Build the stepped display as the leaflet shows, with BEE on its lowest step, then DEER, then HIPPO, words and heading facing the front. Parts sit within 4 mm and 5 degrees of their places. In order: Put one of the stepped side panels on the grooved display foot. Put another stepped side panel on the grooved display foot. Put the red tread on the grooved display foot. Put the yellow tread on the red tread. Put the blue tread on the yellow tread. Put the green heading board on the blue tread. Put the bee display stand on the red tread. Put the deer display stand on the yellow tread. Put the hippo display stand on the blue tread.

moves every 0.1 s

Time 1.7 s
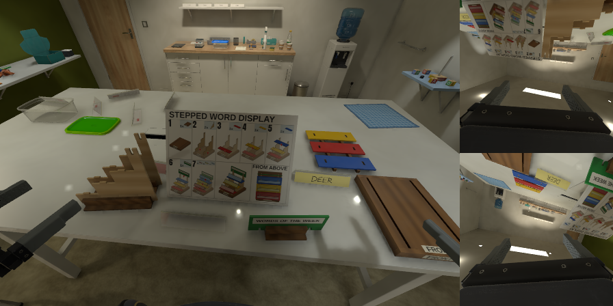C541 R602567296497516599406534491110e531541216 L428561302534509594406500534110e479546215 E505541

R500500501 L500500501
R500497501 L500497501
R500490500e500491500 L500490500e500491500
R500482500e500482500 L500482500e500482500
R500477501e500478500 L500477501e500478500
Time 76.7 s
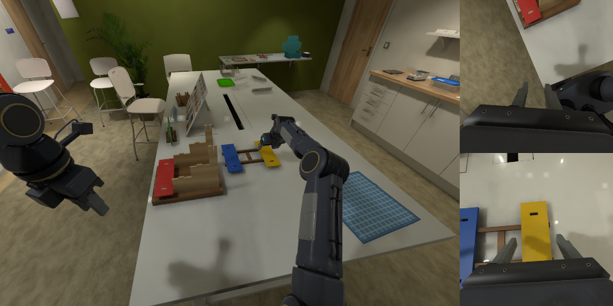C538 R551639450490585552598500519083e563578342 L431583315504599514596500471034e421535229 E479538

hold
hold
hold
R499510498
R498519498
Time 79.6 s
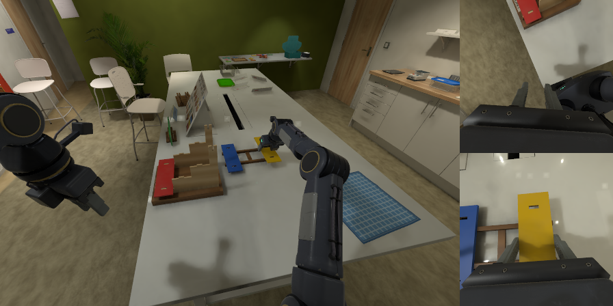C538 R549639450489585552598500519069e562577342 L431583315504599514596500471034e421535229 E479538

R474461485
R463460480
R459461477
R458460477
R458461477
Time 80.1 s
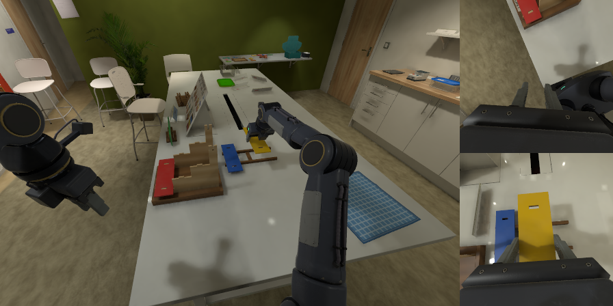C538 R533621441490585552598500519069e556562333 L431583315504599513596500471034e421535229 E479538

R459462478
R459461477
R458461476
R458462476
R458463476
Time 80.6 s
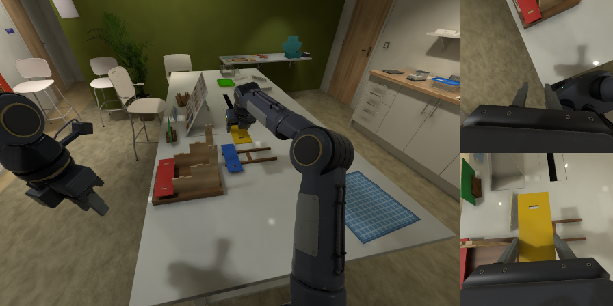C538 R508598428490585552598500519069e547552326 L431583315504599514596500471034e421535229 E479538

R457464475
R457466474
R456471472
R454477470
R453493471e481498495
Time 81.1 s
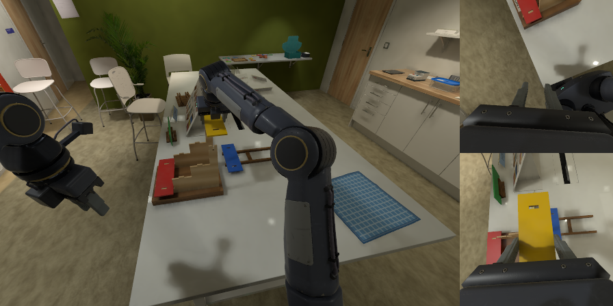C538 R484582413490585552598500519069e535548320 L431583315504599514596500471034e421535229 E479538

R452510473
R454527479
R458535484
R461539486
R467538488
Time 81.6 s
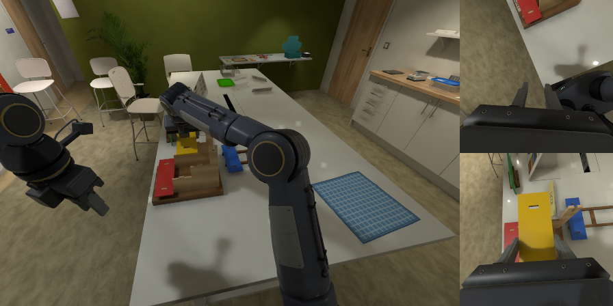C538 R460596403490585552598500519069e524550320 L431583315505599514596500471034e421535229 E479538

R473534491
R479529492
R488522495
R495518497
R500517499
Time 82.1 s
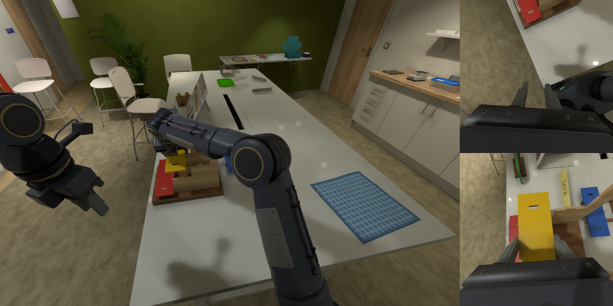C538 R450611400489585552598500519069e518553321 L431583315505599514596500471034e421535229 E479538

R503517499
R504517499
R505516499
R505514500
R504512500
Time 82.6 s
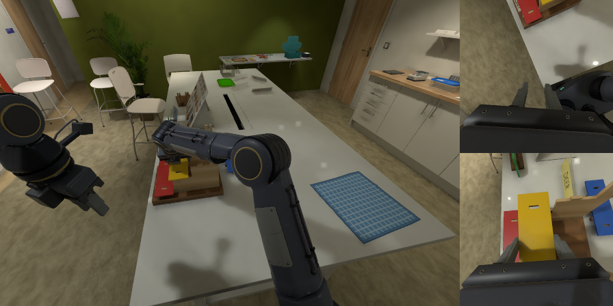C538 R451620400489585552598500519069e518554322 L431583315505599514596500471034e421535229 E479538

R503507499
R502502499
hold
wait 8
R502499500
hold
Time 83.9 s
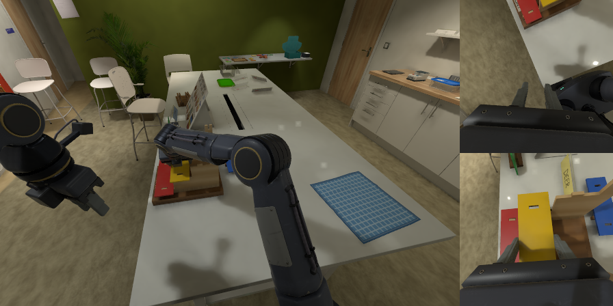C538 R452623400489585552598500519069e518554323 L431583315505599514596499471034e421535229 E479538

hold
hold
R502500499
R503502499
R504503499
R503503499501499500500
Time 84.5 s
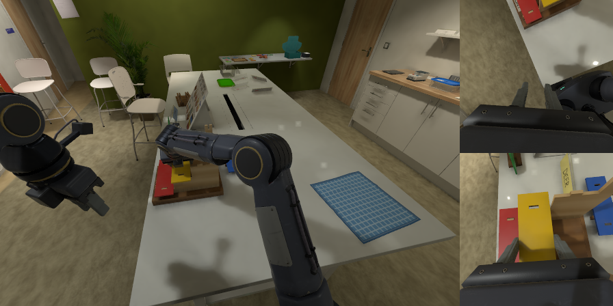C538 R453624400489585552598500519069e519554323 L431583315505599514596499471034e421535229 E479538

R502503499
R501503499
R501503499
R501504499
R502504500
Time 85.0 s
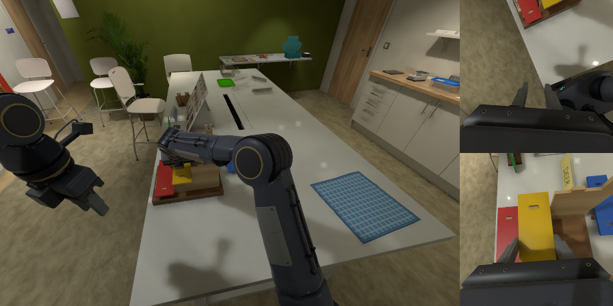C538 R453626400489584552598500520069e519554323 L431583315505599514596499471034e421535229 E479538

R501501499500500500500
hold
R501499499
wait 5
R501499500500500500514
hold
hold
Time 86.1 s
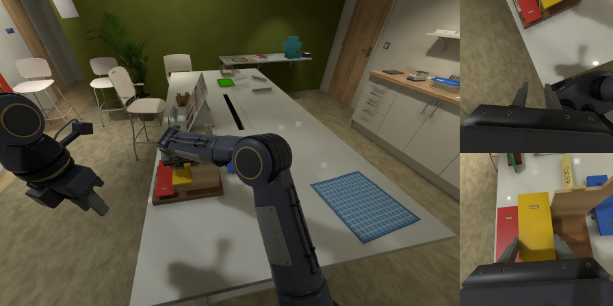C538 R453626400489584552598500520069e519554323 L431583315505599514596499471034e421535229 E479538

hold
hold
hold
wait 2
R501488499
R502476499
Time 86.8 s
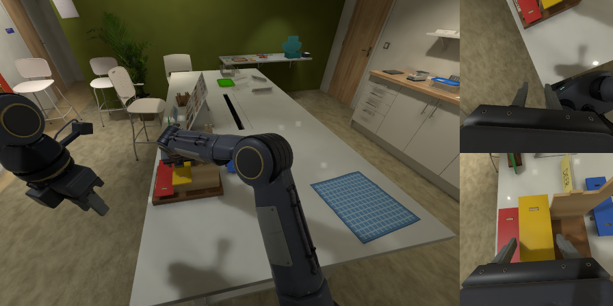C538 R453622401489584552598500520083e519554323 L431583315505599514596499471034e421535229 E479538

R510469503
R520468509499500500500
R534472518
R544478523499500499500
R551481525498500499500
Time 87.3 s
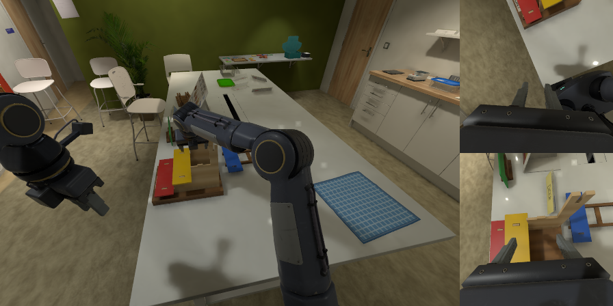C538 R469608409490586551598500520083e528551322 L431583315505599514596499471034e421535229 E479538

R552483524498500500500
R554490522498501500500
R556499519497501499500
R552514514496500499500
R547528512496500499500
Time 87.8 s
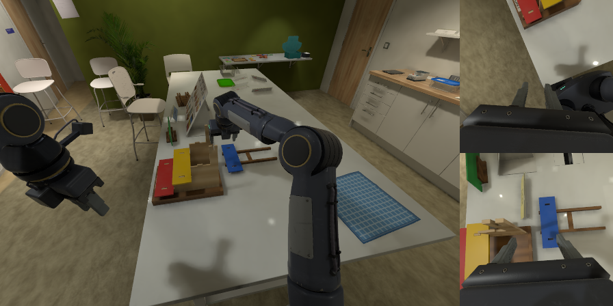C538 R495608419491588546598500520083e542552325 L431583315505599514596499471034e421535229 E479538

R533536520496500499500
R519539531497500499500
R508538538497501499500
R501534537498501500500
R498529527499500500500
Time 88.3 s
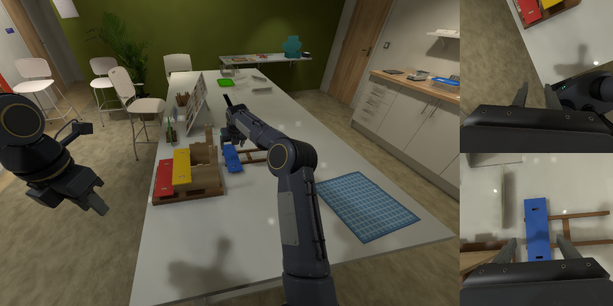C538 R505629437492591540598500519083e540568339 L431583315505599514596500471034e421535229 E479538

R499528517
R500522508
R500516502
R500508499500500500500
hold
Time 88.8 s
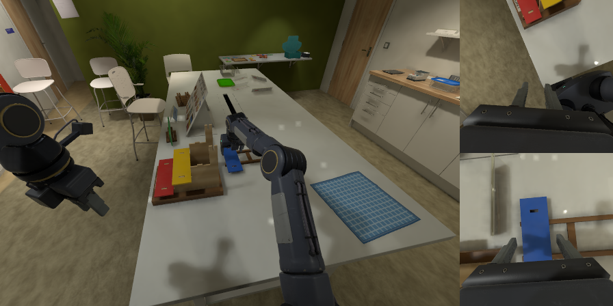C538 R505638441492591540598500519083e537576344 L431583315505599514596500471034e421535229 E479538

R500499499
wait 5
R500499498
hold
hold
hold
R499506498
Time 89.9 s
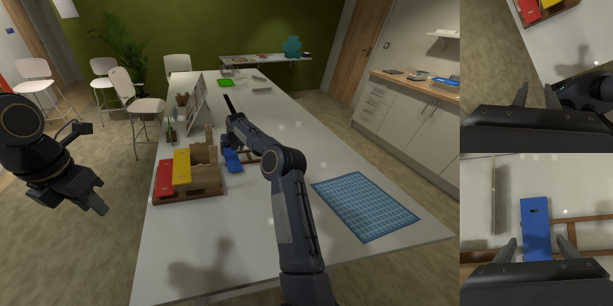C538 R504639441492591540598500519083e537576344 L431583315505599514596500471034e421535229 E479538

R499514498
R500518499
R500517499
R500514498e503506503
R500510498e503506503
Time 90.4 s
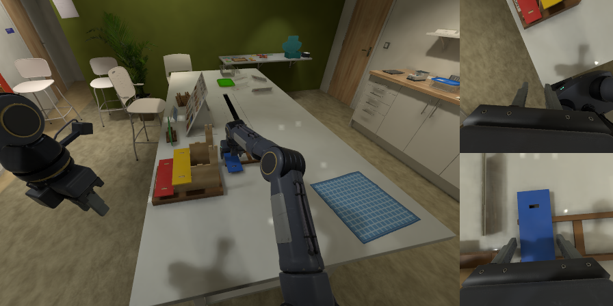C538 R504647440492591540598500519083e538579345 L431583315505599514596500471034e421535229 E479538

hold
R500501499
hold
hold
R501499499501500500460
R500499499501500500460
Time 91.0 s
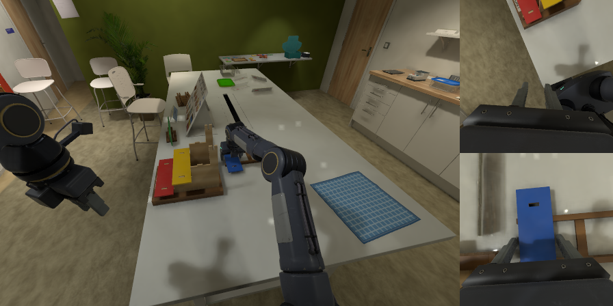C538 R504649440492591540598500519083e538579346 L431583315505599514596500471034e421535229 E479538

R500499498500500500460
hold
R500499499500500500460
R500498499500500500490
R500498499500500500490
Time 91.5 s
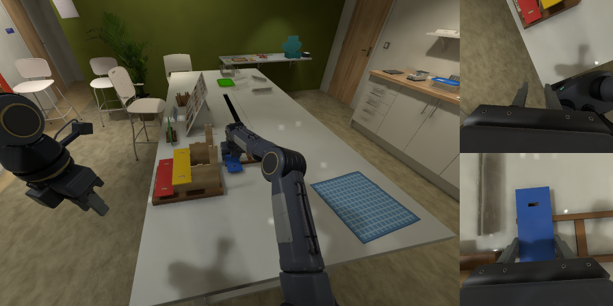C538 R504648440492591540598500519069e538579346 L431583315505599514596500471034e421535229 E479538

R500499499500500500490
hold
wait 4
R501487498
R501474498
R500464494
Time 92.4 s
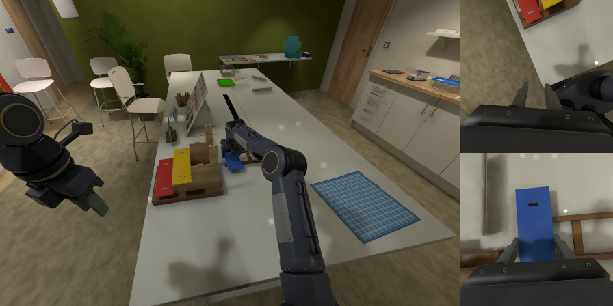C538 R504645440492591540598500519069e538577345 L431583315505599514596500471034e421535229 E479538

R500461487
R501456477
R503452468
R503450463
R503450462
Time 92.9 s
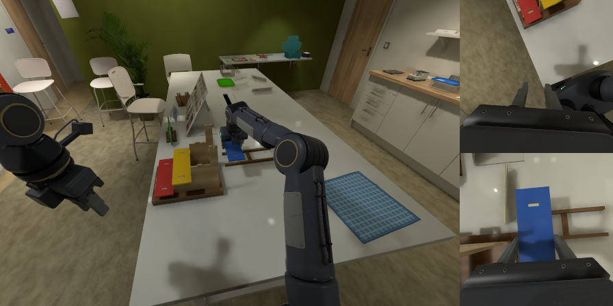C538 R505620428492591541598500519069e543560333 L431583315505599514596500471034e421535229 E479538

R501451463
R500452463
R497453464
R493452464
R484454466
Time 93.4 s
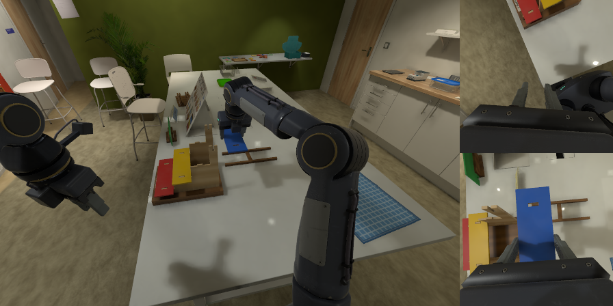C538 R504594409492591540598500519069e548546317 L431583315505599513596500471034e421535229 E479538

R473458469
R460470477
R449480485
R444493494
R443504499
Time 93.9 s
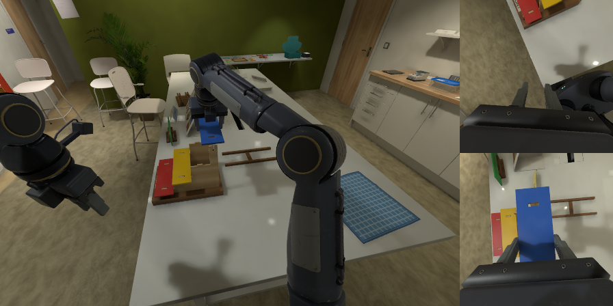C538 R481580398492591540598500519069e535546317 L431583315504599514596500471034e421535230 E479538

R456519504e470516516
R471530507
R488533508
R499530507
R504524504
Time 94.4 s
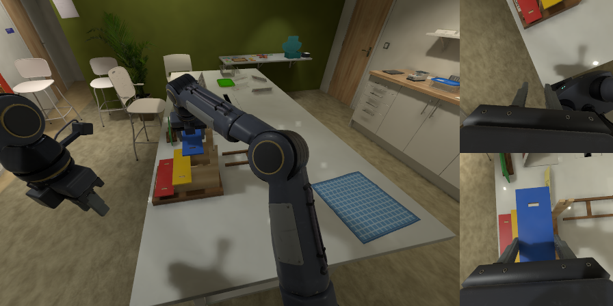C538 R468595402492591540598500519069e526551323 L431583315505599514596500471034e421535229 E479538

R504519502
R504516501
R505516500
R505516500
R505516500
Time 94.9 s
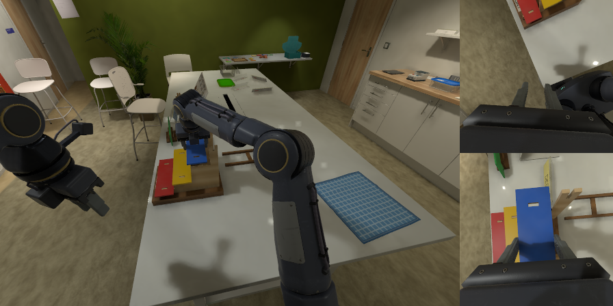C538 R469605403492591540598500519069e529552323 L431583315505599514596500471034e421535229 E479538

R504515500
R504513499
R503507498500499500500
hold
hold
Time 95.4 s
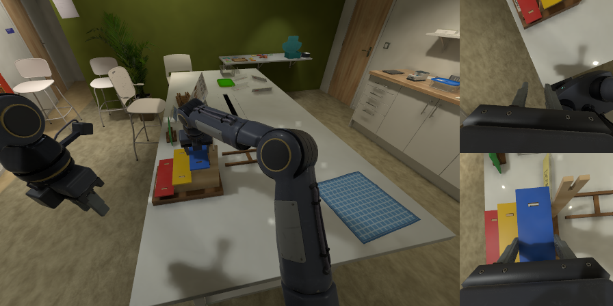C538 R471611403492591540598500520069e531552324 L431583315505599514596500471034e421535229 E479538

hold
R500499499
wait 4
R501500499
R502502500
R503504500
R502504499
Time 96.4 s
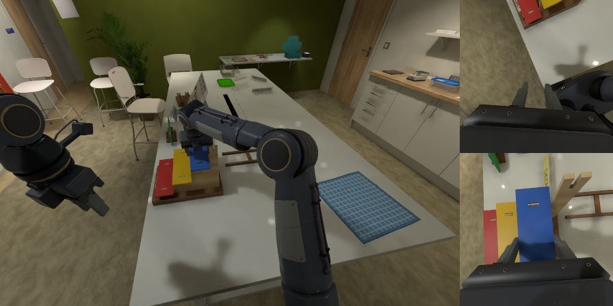C538 R471612403492591540598500520069e531552324 L431583315505599514596500471034e421535229 E479538

R501502499
R500502499
R500503499
R501503499
R501502499
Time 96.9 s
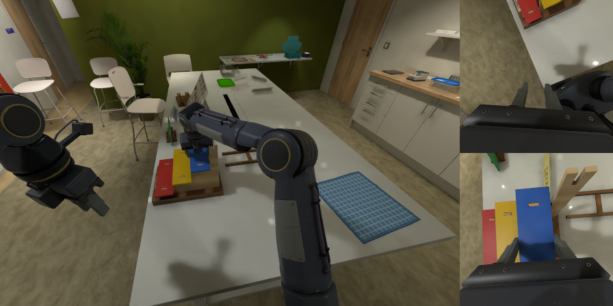C538 R471614403492591540598500520069e531552324 L431583315505599514596500471034e421535229 E479538

R501501499
hold
hold
R501499499
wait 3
R501499499500500500514
hold
hold
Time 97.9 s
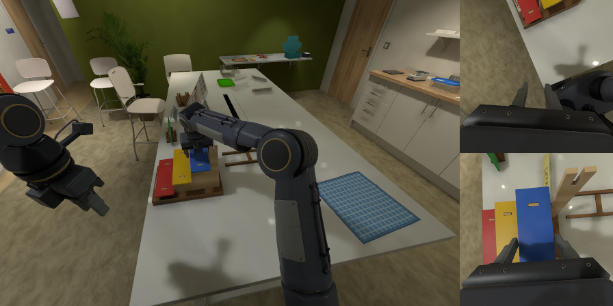C538 R471614403492591540598500520082e531552324 L431583315505599514596500471034e421535229 E479538

hold
hold
hold
R500489499
R500478498
R496470490500496500500
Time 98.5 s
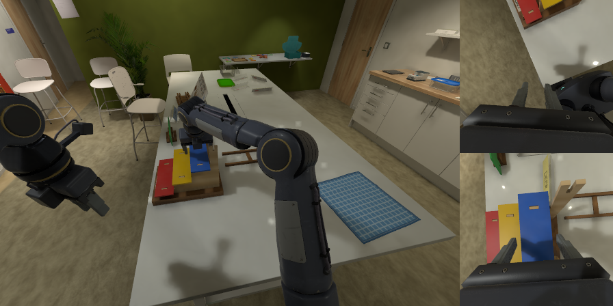C538 R471609403492591540598500520083e531551324 L431583315505599514596500471034e421535229 E479538

R492468481499490500500
R487472467498482499500
R485480457497476499500
R486489455497475499500
R489496458498476499500
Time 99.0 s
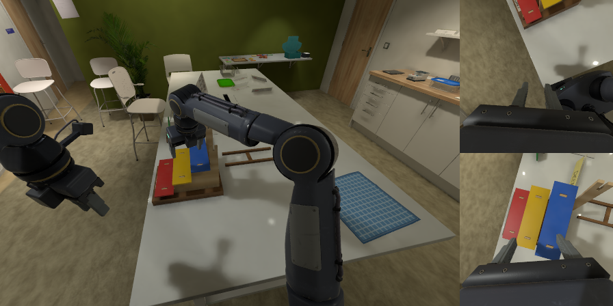C538 R464597384480593531583500556083e536546317 L431583315505599514596499471034e421535229 E479538

R492505467498479499500
R495510476498483499500
R496511484499488499500
R498508489499492499500
R499504493499496500500
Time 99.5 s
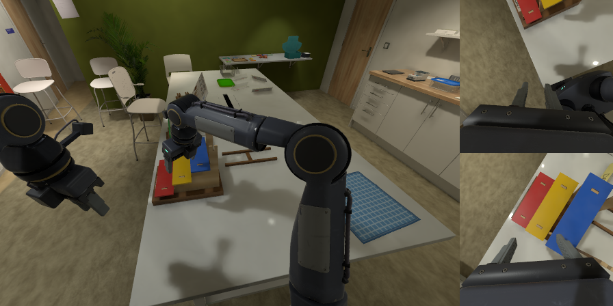C538 R461602374475594523567500575083e540544316 L431583315505599514596499471034e421535229 E479538

hold
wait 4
R501500500
hold
hold
hold
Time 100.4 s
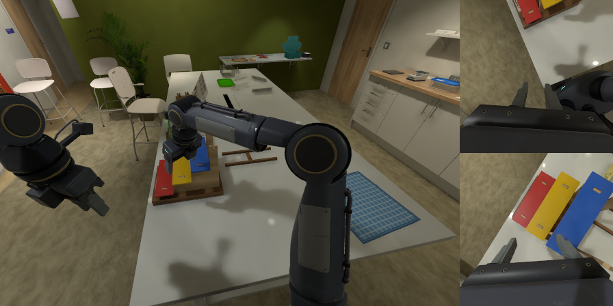C538 R461602374474594522567500575083e541545316 L431583315505599514596500471034e421535229 E479538

R501499499
B500504496
B501510490
B501517482
B502524475
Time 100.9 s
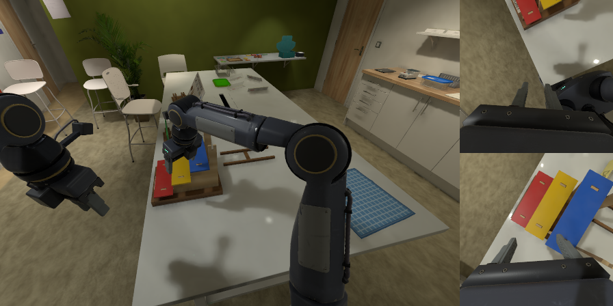C538 R461602374474594522567500575083e540545316 L431583315504599514596500471034e420535229 E479538

B503532467
B503538461
B504544454
B505549449
B506555443
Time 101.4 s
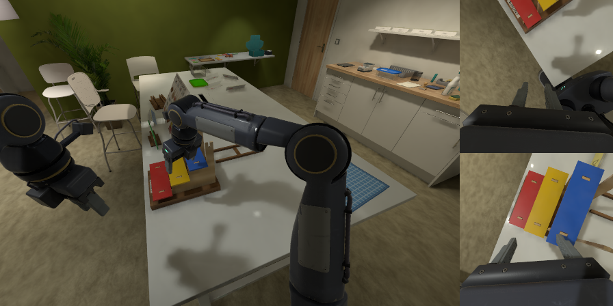C538 R461602374474594522566500575083e541545318 L431583315504599514596500471034e423535229 E479538

B506560438
B507563435
B508566431
B508569427
B508571427
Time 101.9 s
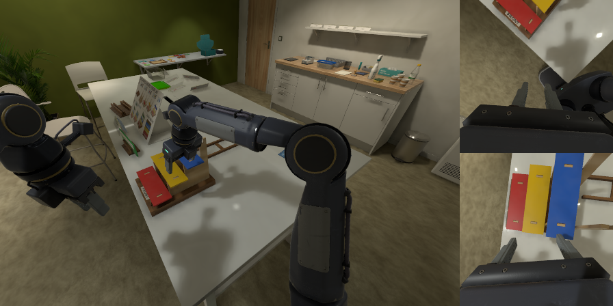C538 R461602374474594522567500575083e542545318 L431583315505599514596499471034e425535229 E479538

B508571427
B509573424
B509570427
B509571426
B508568429
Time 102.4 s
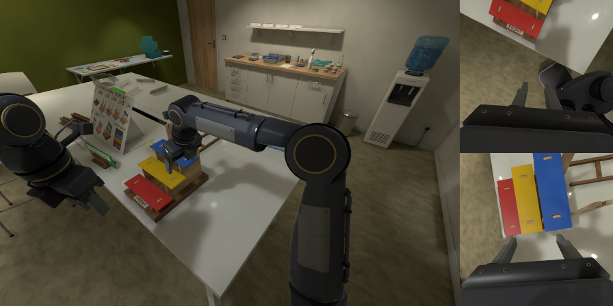C538 R461602374474594523567500575083e542545318 L431583315505599514596499471034e425535229 E479538

B508565432
B507564433
B506558440
B506556443
B505550448
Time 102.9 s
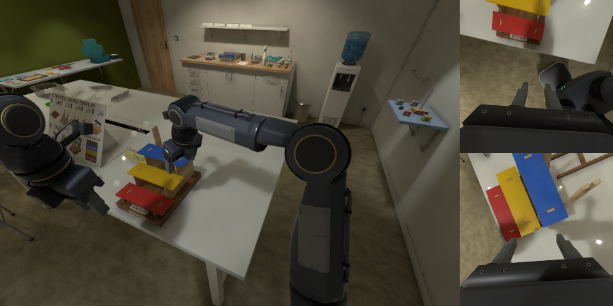C538 R461602374474594523567500575083e541545316 L431583315505599514596499471034e421535230 E479538

B504543454
B504537461
B503532467
B502525474
B501518482
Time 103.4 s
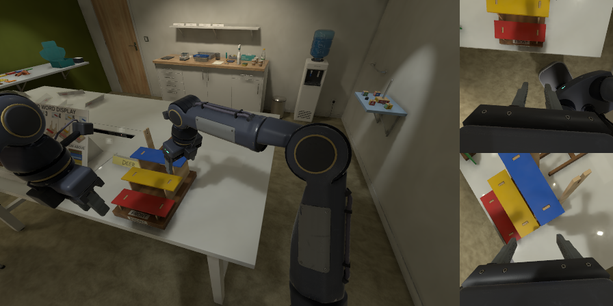C538 R461602374474594523567500575083e542545317 L431583315505599514596499471034e422535229 E479538

B500510489
B501505496
B505505503
B513512508
B521521512
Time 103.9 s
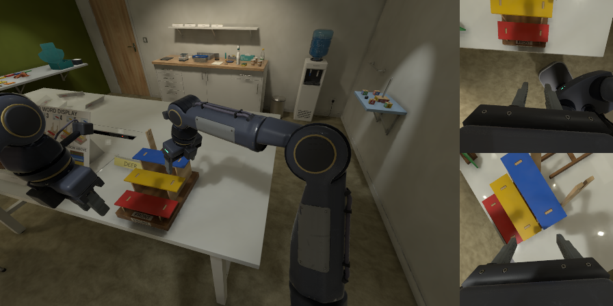C538 R461602374474594523566501575083e541545316 L431583315504599514596500471034e421535230 E479538

B528528516
B533534520
B538540523
B542544526
B545546527
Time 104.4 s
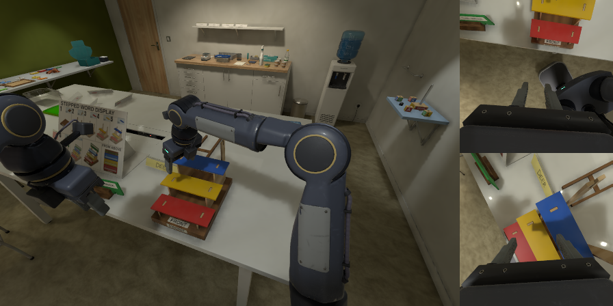C538 R461602374474594522567500575083e544545314 L431583315504599514596500471034e424535229 E479538

B547548528
B547548528
B544546527
B541543525
B537538522
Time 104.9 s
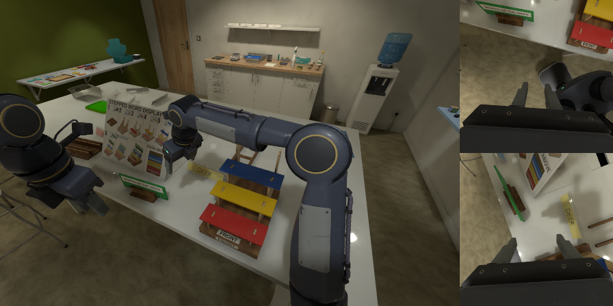C538 R461602373475594523567500575083e545544314 L431583315505599514596499471034e424535228 E479538

B532532519
B526526515
B520520511
B511512507
hold
